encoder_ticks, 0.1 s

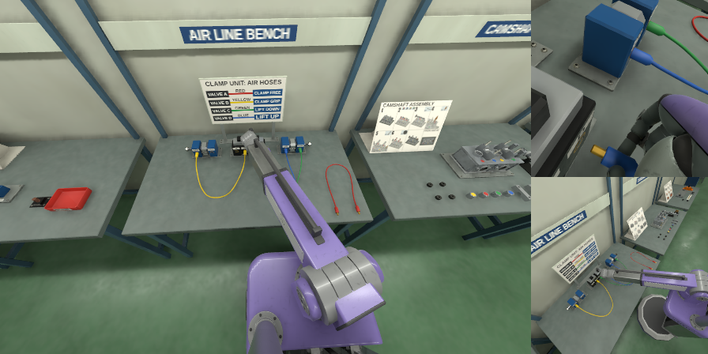R joints -19 78 186 -27 -74 123, 738 161 41, 29 25 -92, 0 -96 -27, 0, tips 18 35 105, 19 59 104, 7 33 70, -8 28 64, -17 31 57. Torso joints 707. Base. Camera 28 169 855, 57 -3 -82, -5 -100 0
1827,2940,186,1746,1202,3453,0,18,35,105,19,59,104,7,33,70,-8,28,64,-17,31,57,707,0,0,2048

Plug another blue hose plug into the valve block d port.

1830,2941,195,1749,1197,3447,0,22,63,78,25,35,84,7,33,70,-9,29,63,-16,31,57,707,0,0,2048
